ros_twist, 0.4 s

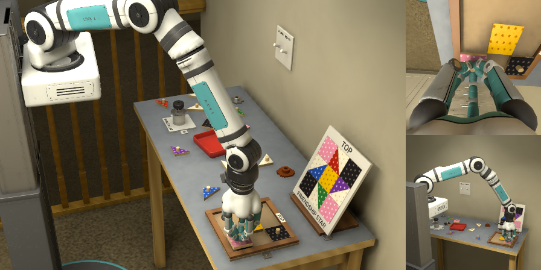R 474 -425 47, 0 0 -100, 72 -69 0, 6, tips 0 -11 147, 10 -4 147, 5 8 147, -7 9 147, -12 -4 147. Base. Camera 112 -1512 1060, 20 83 -53, 97 -24 0

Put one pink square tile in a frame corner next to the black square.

twist: {linear: {x: -0.001, y: -0.001, z: -0.022}, angular: {x: 0.00, y: 0.00, z: 0.01}}
gripper: {position: 0.000}
thumb: {thumb_x: 0.000, thumb_y: 0.000, thumb_z: 0.000}
index: {index_x: 0.000, index_y: 0.000, index_z: 0.000}
middle: {middle_x: 0.000, middle_y: 0.000, middle_z: 0.000}
ring: {ring_x: 0.000, ring_y: 0.000, ring_z: 0.000}
little: {little_x: 0.000, little_y: 0.000, little_z: 0.000}
cmd_vel: {linear: {x: 0.000, y: 0.000}, angular: {z: 0.000}}
